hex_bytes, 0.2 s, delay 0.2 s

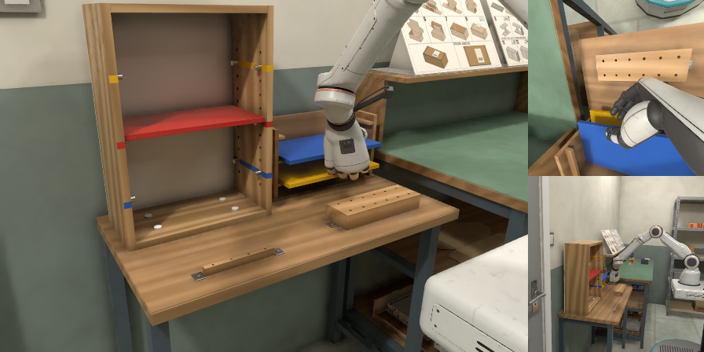R 256 354 1156, 23 29 93, 15 93 -33, 30, tips 21 40 177, 30 92 178, 5 92 177, -18 92 173, -39 95 155. Base. Camera 480, 0 35 94, 100 0 0

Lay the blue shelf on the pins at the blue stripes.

7987CE86A800800800C71800800800800800800800800800800800800800800800800800800
